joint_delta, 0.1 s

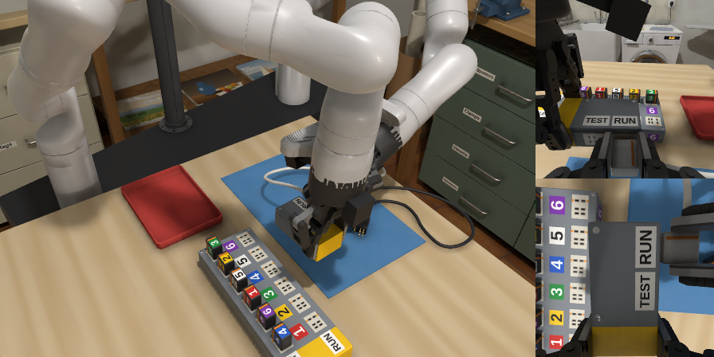R joints -2 50 -43 57 29 86 141, 613 -174 114, -8 0 -100, 10 100 0, 49. L joints -4 55 -37 86 -57 44 122, 547 -110 123, -8 -92 -38, -100 9 0, 24. Camera 920 -578 653, -56 52 -65, 68 73 0

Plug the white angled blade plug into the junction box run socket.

R505495494512483488473490 L509513488492485484511476
